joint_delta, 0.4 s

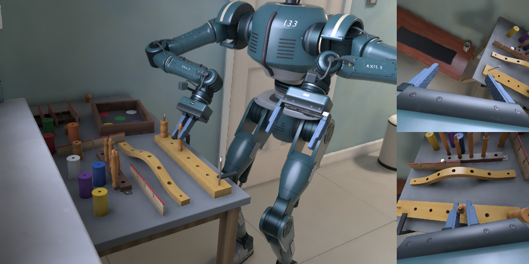R joints 67 32 -93 117 23 -86 -88, 475 -81 83, 68 -2 -74, -3 -100 0, 15. L joints 74 77 -74 131 54 -69 -122, 461 296 203, 63 -1 -77, -1 -100 0, 110. Torso joints 358. Base. Camera 1257 698 586, -68 -61 -41, -68 73 5

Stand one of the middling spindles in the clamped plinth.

R500502501500504503500514 B500500500
